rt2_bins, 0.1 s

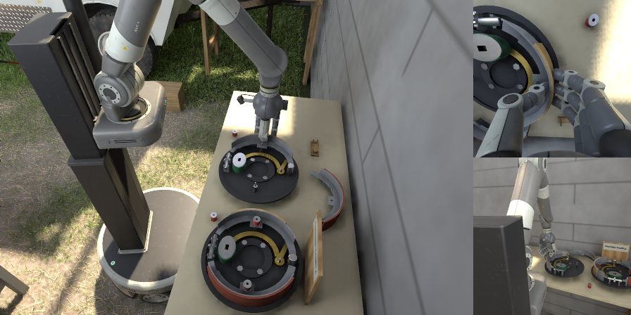R 524 -43 99, -1 -4 -100, 28 96 -4, 1, tips 0 -13 175, 30 8 178, 0 11 178, -30 8 177. Base. Camera 367 -839 827, 5 69 -73, 100 -7 0

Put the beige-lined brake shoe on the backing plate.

0 128 128 126 128 128 128 255 128 128 128 128 128 128 128 128 128 128 128 128 128 128 128
